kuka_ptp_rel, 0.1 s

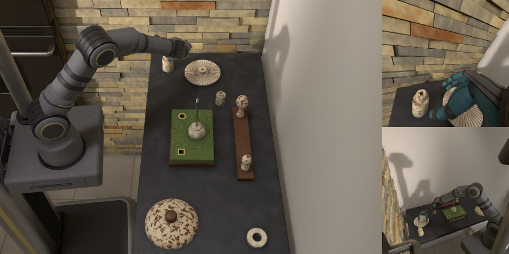R joints -18 36 16 94 55 27 -46, 455 373 102, -32 38 -87, 77 64 0, 55, tips 13 5 105, 20 73 106, 5 73 105. Torso joints 531. Base. Camera 383 -779 1134, 7 61 -79, 99 -11 0

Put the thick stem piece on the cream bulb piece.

PTP_REL {A1 0.72, A2 1.68, A3 1.82, A4 0.32, A5 1.48, A6 -1.87, A7 -2.59}
GRIP(55.0)
